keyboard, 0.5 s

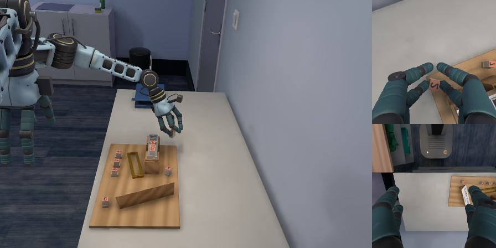R -266 344 482, 0 100 0, -8 0 100, 112, tips 19 -66 131, 19 66 131, -19 66 131, -19 -66 131. L 9 642 1009, 50 85 -15, -32 2 -95, 4, tips 19 12 130, 19 -9 129, -19 -15 131, -19 17 131. Camera 746, 4 52 85, 100 -8 0

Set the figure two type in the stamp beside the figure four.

L> a51 r28 s51 k2 e37 l5 z9 ring 0 -1 0
